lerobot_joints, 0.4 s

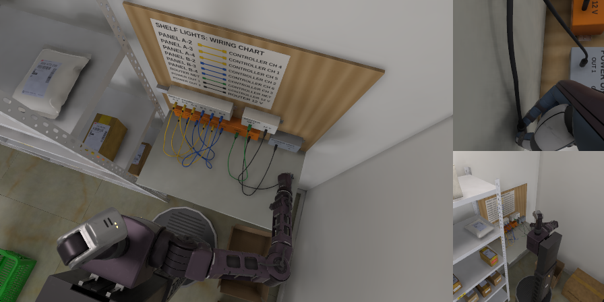R joints 15 73 -43 84 9 -9 14, 502 -478 860, 49 -52 -70, 78 63 8, 1, tips 11 29 104, 13 49 106, 6 37 60, -8 34 53, -18 33 48. Torso joints 705. Base. Camera 169 -266 1977, 31 10 -94, 33 -95 1
{"j1.pos": 14.7, "j2.pos": 73.1, "j3.pos": -42.6, "j4.pos": 84.4, "j5.pos": 9.1, "j6.pos": -8.6, "j7.pos": 14.4, "grip.pos": 1, "thumb_x.pos": 10.9, "thumb_y.pos": 28.9, "thumb_z.pos": 104.0, "index_x.pos": 13.2, "index_y.pos": 48.6, "index_z.pos": 106.0, "middle_x.pos": 5.6, "middle_y.pos": 36.6, "middle_z.pos": 59.6, "ring_x.pos": -8.1, "ring_y.pos": 33.8, "ring_z.pos": 52.8, "little_x.pos": -17.8, "little_y.pos": 32.9, "little_z.pos": 48.1, "t1.pos": 704.6, "forward.pos": 0.0, "left.pos": 0.0, "turn_left.pos": 0.0}

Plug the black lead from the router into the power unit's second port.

{"j1.pos": 15.3, "j2.pos": 73.8, "j3.pos": -43.4, "j4.pos": 85.0, "j5.pos": 9.8, "j6.pos": -9.1, "j7.pos": 14.3, "grip.pos": 0, "thumb_x.pos": 12.5, "thumb_y.pos": 33.2, "thumb_z.pos": 103.3, "index_x.pos": 14.6, "index_y.pos": 41.7, "index_z.pos": 104.6, "middle_x.pos": 5.6, "middle_y.pos": 36.6, "middle_z.pos": 55.7, "ring_x.pos": -8.1, "ring_y.pos": 33.8, "ring_z.pos": 49.7, "little_x.pos": -17.4, "little_y.pos": 32.9, "little_z.pos": 45.6, "t1.pos": 704.5, "forward.pos": 0.0, "left.pos": 0.0, "turn_left.pos": 0.0}
